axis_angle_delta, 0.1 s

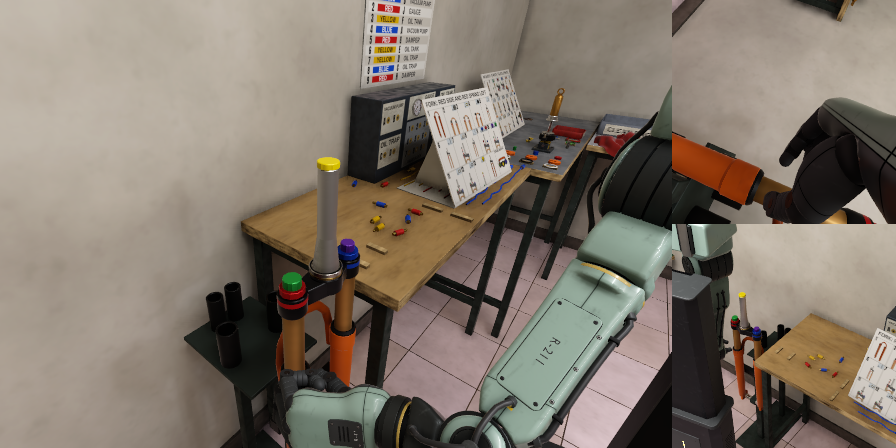R 481 239 152, 67 -66 -34, 70 72 0, 21, tips 19 28 148, 20 84 150, 8 52 88, -13 48 79. Base. Camera 300 551 622, 35 -80 -48, -91 -42 3

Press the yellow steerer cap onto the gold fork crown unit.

position: 0.0 0.0 0.0; rotation: 0.16 0.92 -0.35 0.1; gripper: 2.1; thumb: 0.0 0.0 0.0; index: -0.1 -0.1 0.0; middle: 0.0 0.1 0.2; ring: 0.0 0.0 0.1
